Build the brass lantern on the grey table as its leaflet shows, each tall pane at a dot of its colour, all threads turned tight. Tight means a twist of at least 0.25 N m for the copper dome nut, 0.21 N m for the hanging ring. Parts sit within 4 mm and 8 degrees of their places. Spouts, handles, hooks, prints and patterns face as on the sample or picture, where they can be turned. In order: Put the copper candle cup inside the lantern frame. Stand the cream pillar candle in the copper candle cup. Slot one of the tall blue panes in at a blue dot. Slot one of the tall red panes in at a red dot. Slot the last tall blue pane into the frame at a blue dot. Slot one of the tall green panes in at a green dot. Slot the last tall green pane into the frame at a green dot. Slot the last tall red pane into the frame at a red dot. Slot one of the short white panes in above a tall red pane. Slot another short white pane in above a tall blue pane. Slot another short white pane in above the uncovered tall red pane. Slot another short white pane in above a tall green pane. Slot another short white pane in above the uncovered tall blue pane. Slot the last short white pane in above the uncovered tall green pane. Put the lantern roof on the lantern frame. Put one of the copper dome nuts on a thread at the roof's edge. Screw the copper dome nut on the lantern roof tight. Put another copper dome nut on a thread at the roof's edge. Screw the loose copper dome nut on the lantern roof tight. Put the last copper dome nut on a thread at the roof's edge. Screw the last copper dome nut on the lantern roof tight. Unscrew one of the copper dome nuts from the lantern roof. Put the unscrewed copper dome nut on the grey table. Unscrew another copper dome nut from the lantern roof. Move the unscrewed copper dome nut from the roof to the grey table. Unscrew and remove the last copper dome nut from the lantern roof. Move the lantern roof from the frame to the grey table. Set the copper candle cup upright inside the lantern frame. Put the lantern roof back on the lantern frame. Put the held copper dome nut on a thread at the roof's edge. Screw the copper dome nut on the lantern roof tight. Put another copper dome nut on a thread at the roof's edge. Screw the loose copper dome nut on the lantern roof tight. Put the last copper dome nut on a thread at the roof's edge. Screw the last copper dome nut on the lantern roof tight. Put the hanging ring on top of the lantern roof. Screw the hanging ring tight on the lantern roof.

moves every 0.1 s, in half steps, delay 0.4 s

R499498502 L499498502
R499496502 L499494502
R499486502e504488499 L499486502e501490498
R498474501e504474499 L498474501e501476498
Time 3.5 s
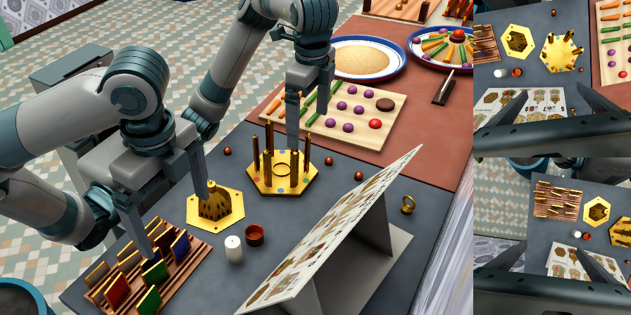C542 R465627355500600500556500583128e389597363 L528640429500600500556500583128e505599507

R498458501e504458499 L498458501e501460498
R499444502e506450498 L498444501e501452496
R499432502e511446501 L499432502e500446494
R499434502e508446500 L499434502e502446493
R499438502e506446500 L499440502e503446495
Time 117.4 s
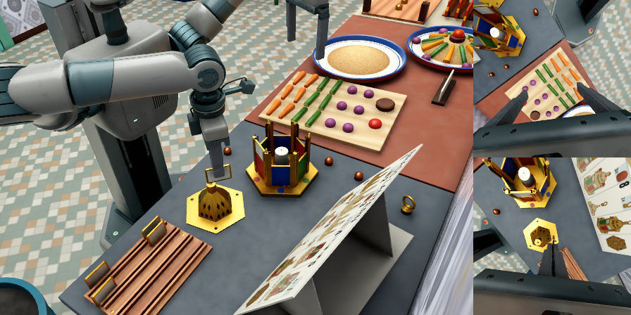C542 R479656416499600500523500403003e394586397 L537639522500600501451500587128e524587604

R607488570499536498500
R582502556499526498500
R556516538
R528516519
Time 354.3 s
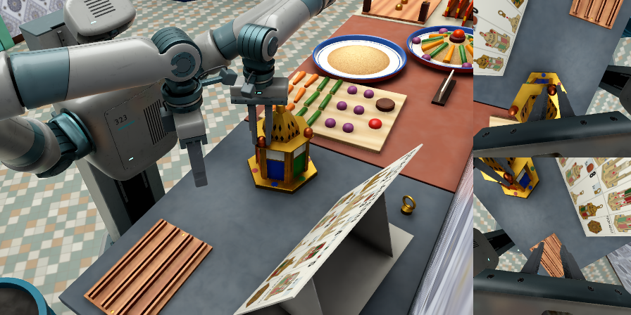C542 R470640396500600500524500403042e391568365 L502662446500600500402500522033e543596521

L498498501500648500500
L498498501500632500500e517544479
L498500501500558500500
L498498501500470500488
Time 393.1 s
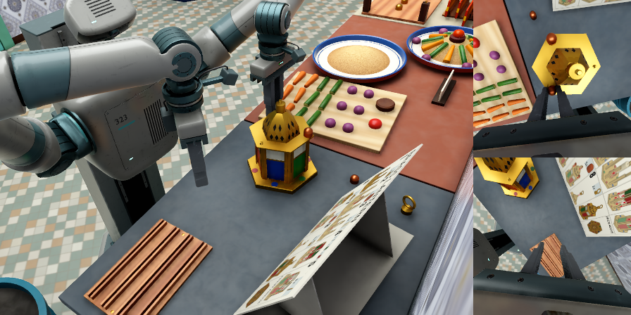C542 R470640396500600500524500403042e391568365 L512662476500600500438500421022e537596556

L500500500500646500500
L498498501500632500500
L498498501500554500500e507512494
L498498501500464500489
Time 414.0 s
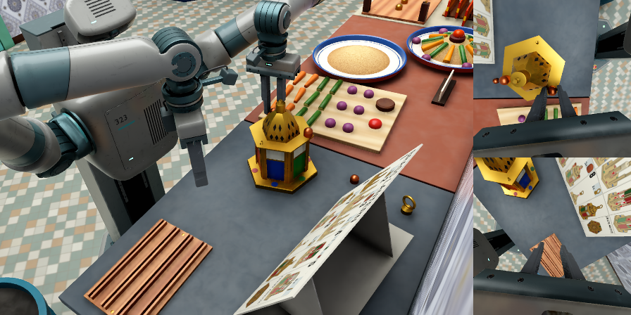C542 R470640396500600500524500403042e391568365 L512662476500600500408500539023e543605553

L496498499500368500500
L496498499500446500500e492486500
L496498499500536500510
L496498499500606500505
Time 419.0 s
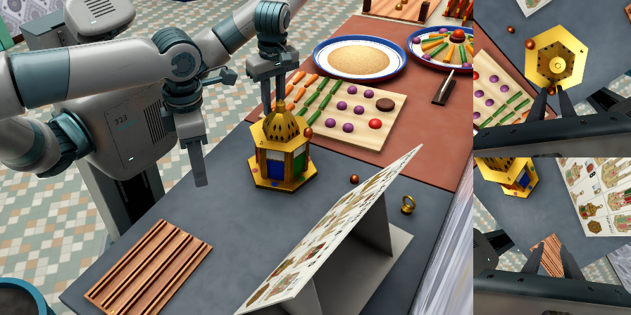C542 R470640396500600500524500403042e391568365 L511661476500600500407500463027e540600555

L498498501500460500489
L498498501502392499500e485472506
L496498499500362500500
L496498499500354500500
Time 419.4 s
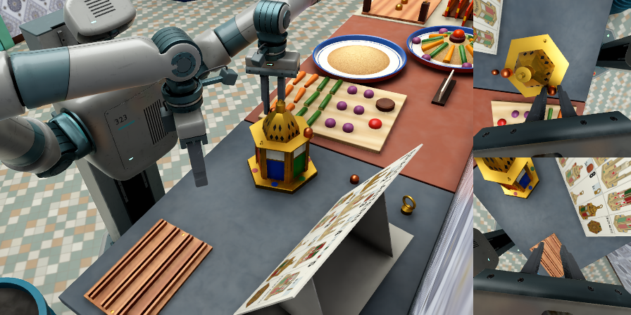C542 R470640396500600500524500403042e391568365 L512661476500600500407500538027e543605553

L496498499500354500500e479466508
L496498499500354500493
L496498499500368500500
L496498499500446500504e492486500
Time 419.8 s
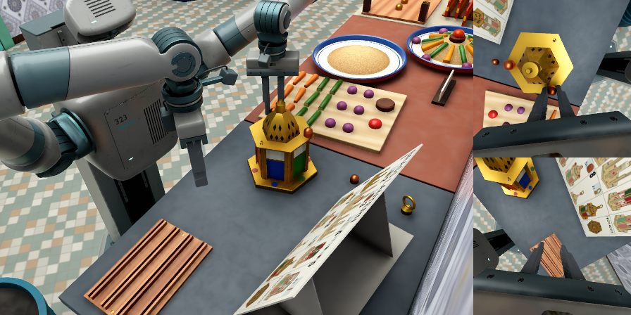C542 R470640396500600500524500403042e391568365 L512661476500600500400500502023e542602554

L496498499500536500510
L498498499500608500505e516522489
L498498501500636500500
L498500501500644500500
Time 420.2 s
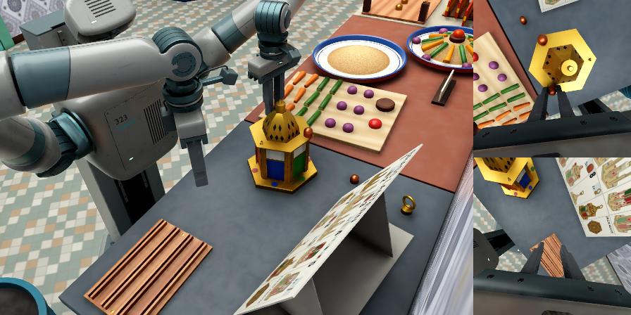C542 R470640396500600500524500403042e391568365 L512661476500600500436500423023e538597556

L498498501500646500500e521534486
L498500501500646500500
L498498501500632500500
L498498501500554500500e507510494
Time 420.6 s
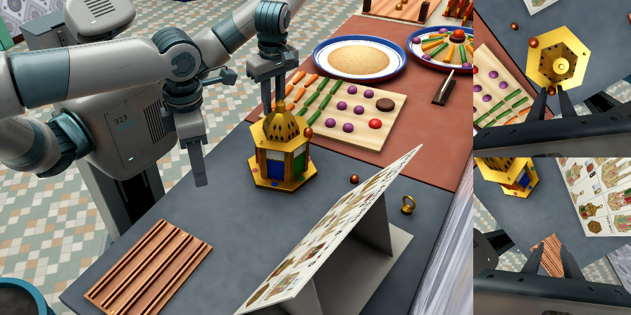C542 R470640396500600500524500403042e391568365 L511661475500600500406500466028e541601554

L498498501500464500488
L496498501500392500500
L496498499500364500500e482470509
L498498499500356500500
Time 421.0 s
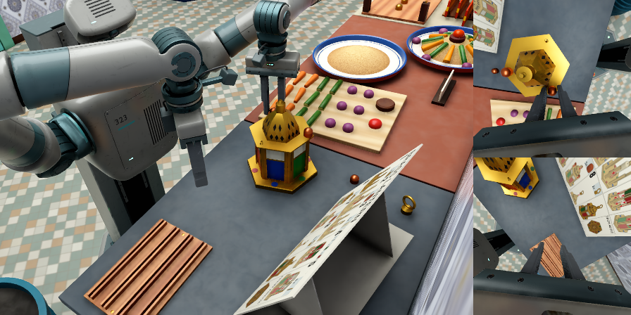C542 R470640396500600500524500403042e391568365 L512661475500600500407500536028e543605553

L498498501500354500500e478464510
L496498501500352500504
L496498501500368500500
L496498499500446500500e492486500
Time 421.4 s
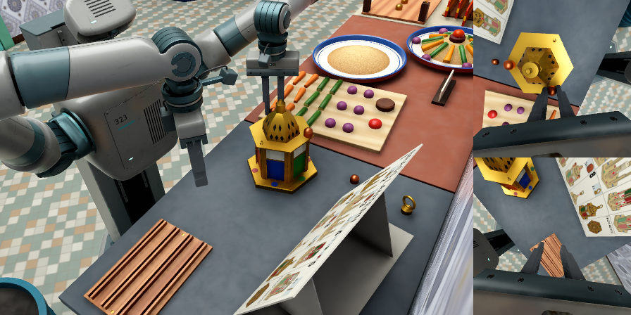C542 R470640396500600500524500403042e391568365 L512661476500600500400500502022e542603554

L496498499500536500510
L496498499500608500505
L496498499500638500500e521532488
L498498501500646500500
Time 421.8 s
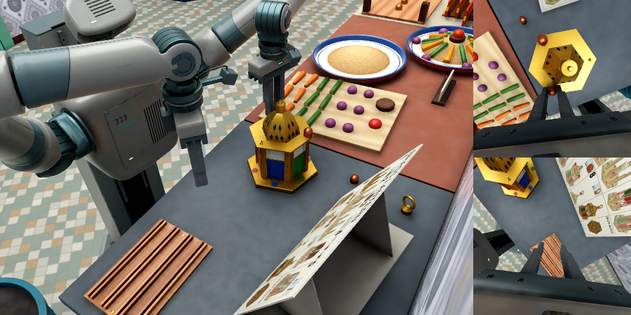C542 R470640396500600500524500403042e391568365 L512661476500600500431500428023e539597556

L498498501500646500500e519530486
L498498501500646500500
L498498501500632500500
L498500501500558500500e507512494
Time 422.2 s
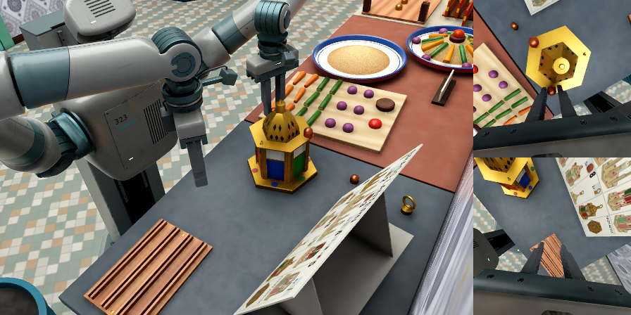C542 R470640396500600500524500403042e391568365 L511661475500600500410500457028e540600555

L498500501500470500488
L496498501500402500500
L496496501500372500500e484472509
L498498499500364500500
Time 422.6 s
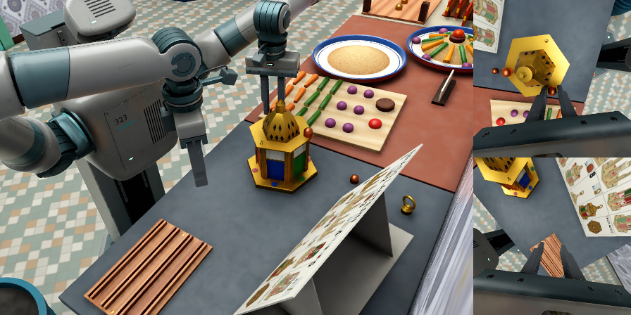C542 R470640396500600500524500403042e391568365 L512661475500600500407500536028e543605553

L498498501500364500500e479466508
L498498499500364500500
L496498501500370500500
L496498499500406500500
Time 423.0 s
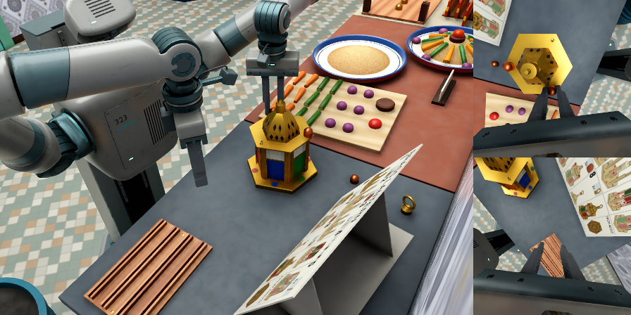C542 R470640396500600500524500403042e391568365 L512661476500600500400500506022e542603554

L496498499500448500500
hold
hold
hold
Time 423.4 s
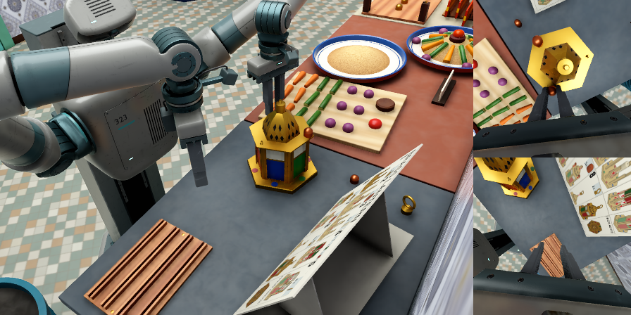C542 R470640396500600500524500403042e391568365 L512662476500600500430500428022e538597556

hold
L496492499
L496486499e494492500
L496480499
